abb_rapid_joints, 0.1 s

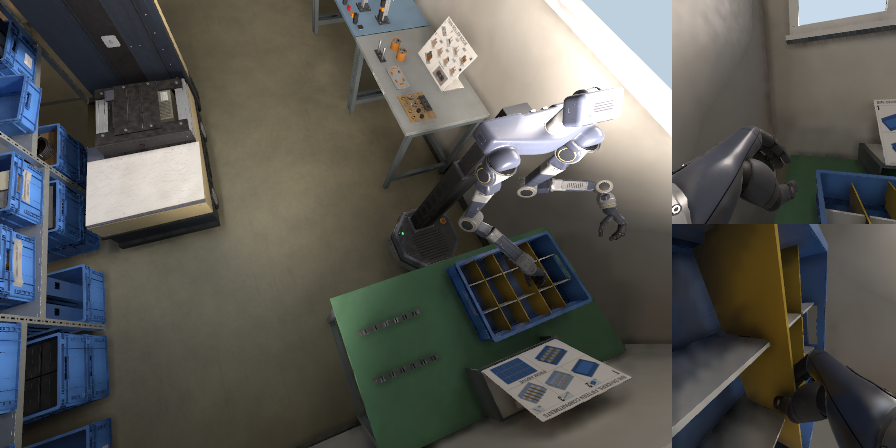R joints -8 23 -24 63 38 -41 -102, 557 59 908, 69 3 -73, -16 98 -11, 0, tips 15 39 125, 21 56 126, 5 54 125, -13 50 121, -28 51 109. L joints 24 6 27 112 54 -71 -13, 469 365 1143, 59 -41 -69, -79 -44 -41, 25, tips 15 -27 124, 21 -67 125, 4 -67 125, -12 -67 122, -28 -70 109. Torso joints 755. Base. Camera 470 -1108 2326, -34 20 -92, 33 94 8
T_ROB_R: MoveAbsJ [-7.9,22.9,-23.6,63.0,38.2,-41.1,-102.3], vmax, fine, tool0;
T_ROB_R: g_MoveTo 0.4;
T_ROB_R: Set_thumb [15.1,39.3,124.7];
T_ROB_R: Set_index [20.6,55.6,126.2];
T_ROB_R: Set_middle [4.7,53.7,125.1];
T_ROB_R: Set_ring [-12.7,49.5,121.2];
T_ROB_R: Set_little [-27.8,50.8,109.2];
T_ROB_L: MoveAbsJ [23.7,5.8,27.4,112.4,53.9,-70.5,-13.1], vmax, fine, tool0;
T_ROB_L: g_MoveTo 24.7;
T_ROB_L: Set_thumb [15.1,-27.1,124.1];
T_ROB_L: Set_index [21.0,-66.8,125.5];
T_ROB_L: Set_middle [4.1,-66.9,125.4];
T_ROB_L: Set_ring [-12.5,-67.4,121.7];
T_ROB_L: Set_little [-27.7,-69.7,109.3];
Set_torso [755.3];
Set_base [0.0,0.0,0.0];

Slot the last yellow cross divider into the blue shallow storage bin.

T_ROB_R: MoveAbsJ [-8.0,23.1,-23.7,61.7,39.0,-40.2,-103.2], vmax, fine, tool0;
T_ROB_R: g_MoveTo 0.0;
T_ROB_R: Set_thumb [14.6,54.1,119.6];
T_ROB_R: Set_index [20.8,45.0,122.2];
T_ROB_R: Set_middle [3.9,52.1,124.9];
T_ROB_R: Set_ring [-12.3,47.4,120.3];
T_ROB_R: Set_little [-27.7,50.7,109.2];
Set_base [0.0,-0.2,0.0];
